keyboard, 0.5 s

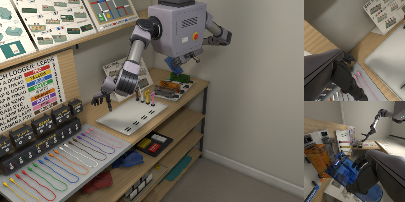R 172 858 2121, -73 63 27, -45 -15 -88, 50, tips 15 15 125, 23 79 126, 5 80 125, -14 79 121, -34 76 109. L -308 856 1488, 0 100 0, 68 0 -73, 96, tips 15 12 123, 26 -105 124, 5 -106 125, -16 -106 122, -40 -102 103. Base. Camera 1060, -1 49 87, 100 2 0

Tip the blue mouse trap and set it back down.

R> a3 s5 k6 q1 j3 x15
